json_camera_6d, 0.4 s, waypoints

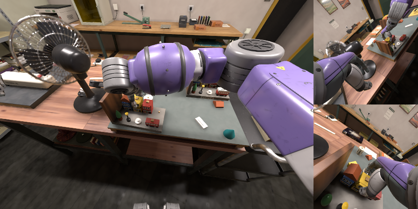R -87 -17 468, 0 66 75, 21 -74 64, 36, tips 15 21 124, 24 72 125, 6 72 125, -10 43 55. L -431 -21 261, 0 66 75, -49 66 -58, 29, tips 15 -24 124, 24 -68 125, 6 -70 125, -10 -40 66. Base. Head 0 49. Camera 465, 0 -66 -75
{"right": {"position": [-0.087, -0.017, 0.468], "rotation": [-0.979, -0.158, 0.132, 0.206, -0.737, 0.644], "gripper": 0.036, "thumb": [0.015, 0.021, 0.124], "index": [0.024, 0.072, 0.125], "middle": [0.006, 0.072, 0.125], "ring": [-0.010, 0.043, 0.055]}, "left": {"position": [-0.431, -0.021, 0.261], "rotation": [0.874, 0.366, -0.319, -0.486, 0.657, -0.577], "gripper": 0.029, "thumb": [0.015, -0.024, 0.124], "index": [0.024, -0.068, 0.125], "middle": [0.006, -0.070, 0.125], "ring": [-0.010, -0.040, 0.066]}, "base": [0.000, 0.000, 0.000], "head": [-0.002, 0.849]}

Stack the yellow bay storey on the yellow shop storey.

{"right": {"position": [-0.087, -0.011, 0.474], "rotation": [-0.979, -0.161, 0.129, 0.206, -0.739, 0.642], "gripper": 0.021, "thumb": [0.018, 0.057, 0.111], "index": [0.022, 0.053, 0.120], "middle": [0.005, 0.054, 0.118], "ring": [-0.010, 0.043, 0.055]}, "left": {"position": [-0.431, -0.021, 0.261], "rotation": [0.874, 0.366, -0.319, -0.486, 0.657, -0.577], "gripper": 0.029, "thumb": [0.015, -0.024, 0.124], "index": [0.024, -0.069, 0.125], "middle": [0.006, -0.070, 0.125], "ring": [-0.010, -0.040, 0.066]}, "base": [0.000, 0.000, 0.000], "head": [-0.002, 0.848]}
